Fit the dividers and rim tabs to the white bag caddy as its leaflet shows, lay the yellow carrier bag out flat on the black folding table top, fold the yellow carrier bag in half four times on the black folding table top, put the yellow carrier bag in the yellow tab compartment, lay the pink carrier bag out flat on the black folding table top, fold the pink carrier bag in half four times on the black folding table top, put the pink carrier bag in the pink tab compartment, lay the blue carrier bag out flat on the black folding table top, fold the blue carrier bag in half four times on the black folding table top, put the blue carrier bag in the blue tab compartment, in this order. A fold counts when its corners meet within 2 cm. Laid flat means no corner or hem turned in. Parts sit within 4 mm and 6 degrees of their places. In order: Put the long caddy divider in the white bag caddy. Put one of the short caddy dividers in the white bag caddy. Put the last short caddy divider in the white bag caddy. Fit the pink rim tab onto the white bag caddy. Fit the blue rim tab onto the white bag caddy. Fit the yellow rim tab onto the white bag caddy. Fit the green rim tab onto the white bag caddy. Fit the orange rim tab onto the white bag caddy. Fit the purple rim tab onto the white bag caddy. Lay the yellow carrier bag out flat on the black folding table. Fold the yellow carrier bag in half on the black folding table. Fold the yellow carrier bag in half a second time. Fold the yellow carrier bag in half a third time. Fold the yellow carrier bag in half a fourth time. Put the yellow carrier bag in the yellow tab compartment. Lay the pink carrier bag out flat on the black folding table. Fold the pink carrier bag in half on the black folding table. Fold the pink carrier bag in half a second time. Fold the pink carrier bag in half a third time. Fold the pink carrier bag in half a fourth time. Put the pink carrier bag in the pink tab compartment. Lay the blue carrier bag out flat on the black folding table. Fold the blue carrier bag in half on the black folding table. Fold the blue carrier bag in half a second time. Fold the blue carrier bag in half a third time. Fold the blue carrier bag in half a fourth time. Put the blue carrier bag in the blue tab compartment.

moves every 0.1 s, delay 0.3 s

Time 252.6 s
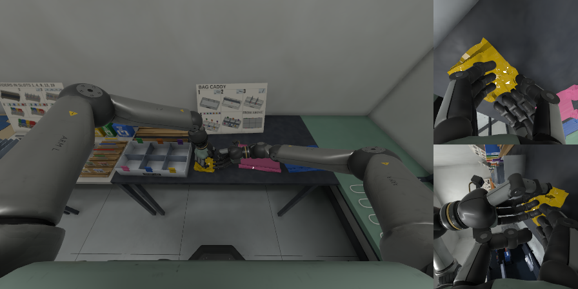C548 R492643359402520498520598500020t500527611i523565647m500565647r477566647e603581307 L486660366513598514568481571035t500527645i523475647m500475647r477475647e425547321 E500549

R501503500
R503501501
R506500502 Li500498500
R508500503
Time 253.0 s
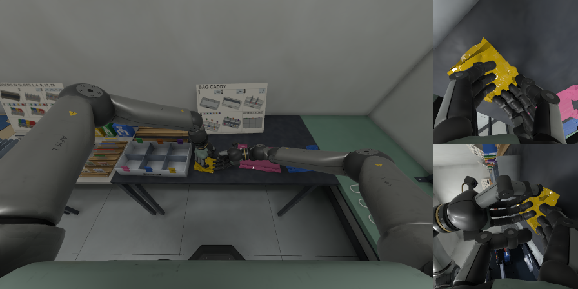C548 R492646359402520498520598500020t500527611i523565647m500565647r477566647e601583307 L486660366513598514568481571035t500527645i523475647m500475647r477475647e425547321 E500549

R510499502
R510499501
R511496500
R512493500r500501499
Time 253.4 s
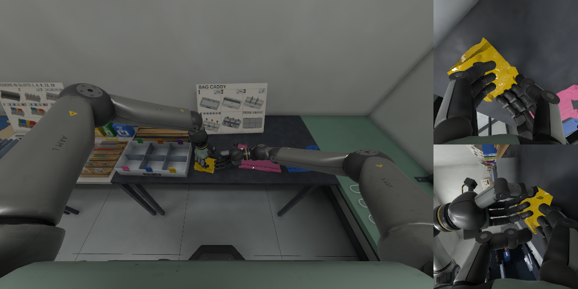C548 R495647360402520498520598500020t500527611i523564647m500565647r477565647e602583306 L486660366513598514568481571035t500527645i523474647m500475647r477475647e425547321 E500549

R514489500
R515488499 Lr500497500
R517486498
R517486496r500500501
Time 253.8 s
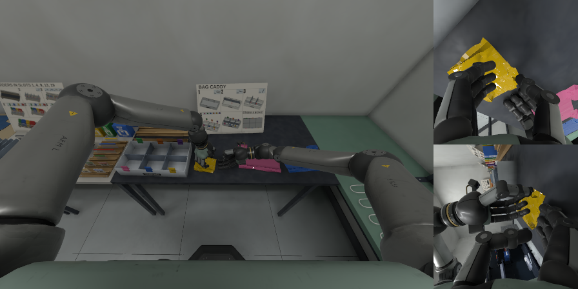C548 R500645361402520498520598500020t500527611i523565647m500565647r477566647e605581305 L486660366513598514568481571035t500527645i523474646m500475647r477475647e424547321 E500549

R519486494 Li500499501r500497501
R518486494
R511491495r500499500 Li500500501
R503496498
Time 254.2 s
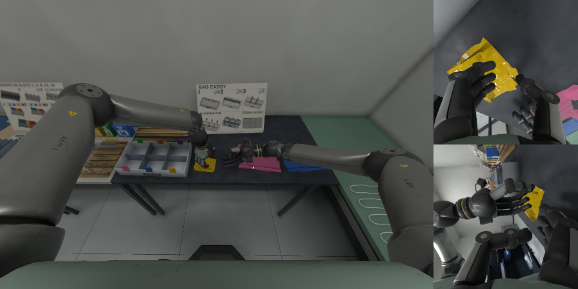C548 R507640360402520498520598500020t500527611i523565647m500565647r477566646e611577302 L486660366513598514568481571035t500527645i523474646m500475647r477474646e424547321 E500549

hold
Lm500498500r500498501
hold
Li500499500
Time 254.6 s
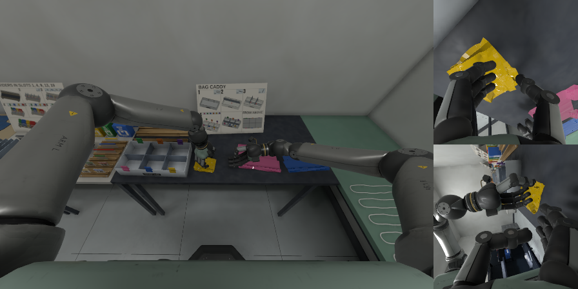C548 R513636358402520498520598500020t500527611i523565647m500565647r477565647e615574300 L486660366513598514568481571035t500527645i523475647m500474647r477474647e424547321 E500549

L499501498
Lr500498501
hold
L498500498501499500500
L498499497501495500500
L498499496500490499500
L497500495500485499500m500501500
